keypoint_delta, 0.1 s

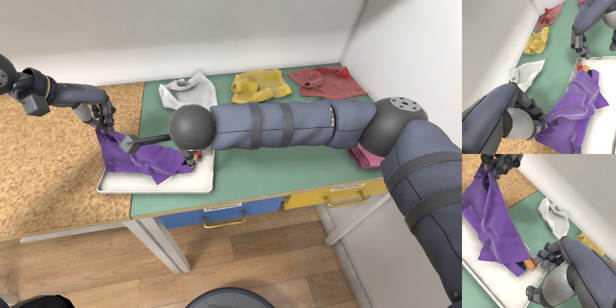R -103 438 341, -1 100 2, -28 -2 96, 40, tips 15 19 124, 21 74 126, 4 74 126, -12 75 121, -28 77 109. L -305 391 390, 1 100 1, -65 2 -76, 0, tips 14 -40 125, 19 -52 126, 4 -51 125, -12 -47 122, -28 -49 109. Base. Head 5 52. Camera 1343, 0 79 62, 100 0 0

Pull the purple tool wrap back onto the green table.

R505498499500501500502501501t500499500i500500500m500500500r500500500l500500500 L502489505497500496503500503t503475490i500515494m501505497r500499500l500500500 B500500500
